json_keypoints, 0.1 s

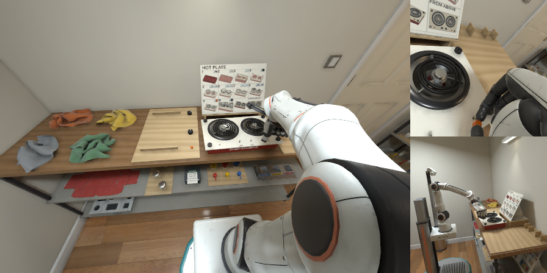R 490 -222 107, -1 2 -100, 61 -79 -3, 1, tips 25 49 155, 26 80 157, 9 62 94, -14 59 84, -31 58 76. Base. Head -5 45. Camera 22 148 621, 70 -6 -71, -9 -100 0
{"arm": {"points": [491.4, -224.1, 226.6, 483.4, -213.3, 106.9, 496.0, -229.7, 106.4], "thumb": [24.7, 49.4, 154.8], "index": [25.7, 80.3, 157.2], "middle": [9.3, 62.3, 94.1], "ring": [-14.5, 59.0, 84.0], "little": [-30.9, 58.3, 76.1]}, "base": [0.0, 0.0, 0.000], "head": [-0.087, 0.787]}

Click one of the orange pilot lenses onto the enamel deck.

{"arm": {"points": [490.0, -246.9, 221.9, 483.3, -238.8, 101.9, 496.3, -254.6, 101.9], "thumb": [25.1, 52.2, 153.5], "index": [25.9, 77.4, 155.9], "middle": [9.2, 62.2, 94.7], "ring": [-14.4, 58.6, 84.4], "little": [-30.2, 58.2, 76.1]}, "head": [-0.087, 0.784]}
